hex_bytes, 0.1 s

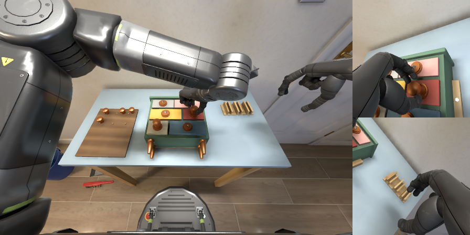R 342 240 248, 0 100 0, -33 0 94, 55, tips 15 12 125, 24 81 125, 6 82 125, -10 40 66, -22 39 59. L 68 332 298, 1 100 1, 47 0 -88, 30, tips 15 -24 124, 24 -69 125, 6 -69 125, -10 -41 66, -21 -38 60. Base. Head 0 46. Camera 469, 0 80 60, 100 0 0

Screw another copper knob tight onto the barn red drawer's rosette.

8008008008008008006E28008008008008008008008008008008008008008008007FB7FF8037FE81554AAE9800800800800800800800800800800800800800800800800800800800800
